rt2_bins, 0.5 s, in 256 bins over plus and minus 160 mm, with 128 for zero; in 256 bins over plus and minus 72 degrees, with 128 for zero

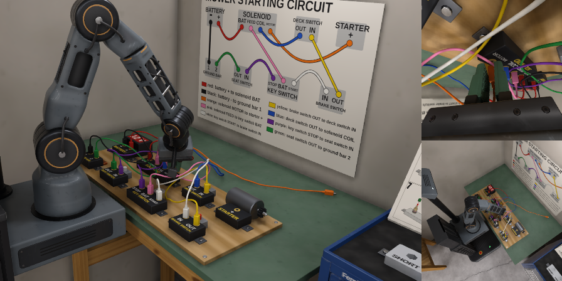R 398 -11 921, 24 41 -88, -87 49 -1, 12. Base. Camera -314 -972 1448, 62 70 -35, 76 -65 4

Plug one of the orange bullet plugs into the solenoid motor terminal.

0 127 128 118 128 128 128 255 128 128 128
